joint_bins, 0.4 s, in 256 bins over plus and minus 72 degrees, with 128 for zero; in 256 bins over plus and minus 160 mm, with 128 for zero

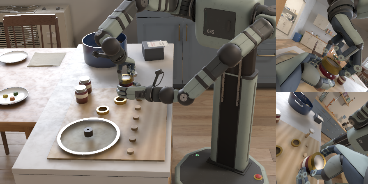R joints 114 11 1 56 -67 -101 -117, 494 -244 1018, 1 -1 -100, -100 0 -1, 50, tips 13 9 104, 21 71 105, 5 71 105, -8 36 46. L joints 84 -10 33 52 -48 -7 19, 498 -239 983, -49 -86 -14, -87 49 0, 55, tips 13 -5 105, 17 -72 105, 3 -72 105, -11 -71 102. Torso joints 772. Base. Camera 1677 671 1792, -71 -51 -49, -56 82 -5

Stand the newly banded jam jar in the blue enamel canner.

129 132 130 131 135 132 133 111 128 128 128 128 128 128 128 128 128 128 128 128 130 129 128 132 129 132 127 115 131 100 118 127 144 125 128 138 126 129 130 128 128 128 128 128
